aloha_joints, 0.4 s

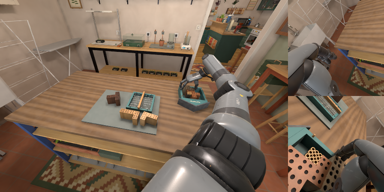R joints 5 82 8 40 112 -85 -89, 363 -744 76, 7 -10 -99, 79 61 0, 93, tips 17 -7 123, 29 102 125, 6 103 125, -14 42 56. L joints 44 70 -10 125 68 -101 48, 535 283 307, 0 0 -100, -100 0 0, 96, tips 17 13 122, 29 -106 123, 6 -107 125, -18 -107 121. Torso joints 635. Base. Head -42 40. Camera 112 -36 542, 56 -52 -64, -67 -74 1
[0.763, 1.227, -0.167, 2.189, 1.188, -1.759, 0.832, 1.00, 0.017, 0.013, 0.122, 0.029, -0.106, 0.123, 0.006, -0.107, 0.125, -0.018, -0.107, 0.121, 0.087, 1.437, 0.144, 0.700, 1.956, -1.482, -1.561, 0.96, 0.017, -0.007, 0.123, 0.029, 0.102, 0.125, 0.006, 0.103, 0.125, -0.014, 0.042, 0.056, 0.635, 0.000, 0.000, 0.000, -0.736, 0.706]

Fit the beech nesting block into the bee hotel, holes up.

[0.763, 1.229, -0.165, 2.189, 1.190, -1.758, 0.831, 1.00, 0.017, 0.013, 0.122, 0.029, -0.106, 0.123, 0.006, -0.107, 0.125, -0.018, -0.107, 0.121, -0.006, 1.497, 0.201, 0.776, 2.022, -1.499, -1.511, 0.88, 0.017, 0.000, 0.124, 0.028, 0.097, 0.125, 0.006, 0.097, 0.125, -0.014, 0.040, 0.067, 0.635, 0.000, 0.000, 0.000, -0.735, 0.706]
